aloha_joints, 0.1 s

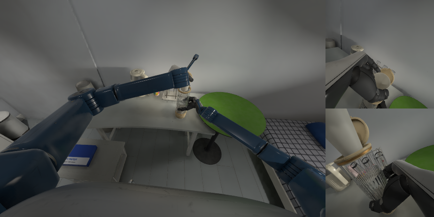R joints 39 38 -57 93 -165 30 -70, 860 -83 129, 33 78 -54, 92 -39 0, 86, tips 22 11 177, 30 118 178, 6 119 178, -18 115 173, -39 117 155. L joints 71 21 -74 105 14 -87 139, 854 -74 386, 59 -55 -60, -69 -72 -2, 45, tips 21 -21 177, 21 -112 178, 9 -62 102, -14 -58 91, -31 -56 82. Torso joints 424. Camera 140 7 790, 70 7 -71, 10 -100 0
[1.234, 0.366, -1.291, 1.826, 0.240, -1.514, 2.425, 0.33, 0.021, -0.021, 0.177, 0.021, -0.112, 0.178, 0.009, -0.062, 0.102, -0.014, -0.058, 0.091, -0.031, -0.056, 0.082, 0.679, 0.660, -1.003, 1.630, -2.875, 0.524, -1.226, 0.63, 0.022, 0.011, 0.177, 0.030, 0.118, 0.178, 0.006, 0.119, 0.178, -0.018, 0.115, 0.173, -0.039, 0.117, 0.155, 0.424]

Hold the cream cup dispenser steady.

[1.207, 0.370, -1.321, 1.819, 0.203, -1.488, 2.453, 0.31, 0.021, -0.022, 0.177, 0.021, -0.110, 0.178, 0.009, -0.062, 0.103, -0.014, -0.058, 0.092, -0.030, -0.055, 0.083, 0.679, 0.660, -1.003, 1.630, -2.875, 0.524, -1.227, 0.52, 0.022, 0.026, 0.176, 0.030, 0.110, 0.177, 0.006, 0.113, 0.177, -0.018, 0.114, 0.173, -0.039, 0.117, 0.155, 0.423]
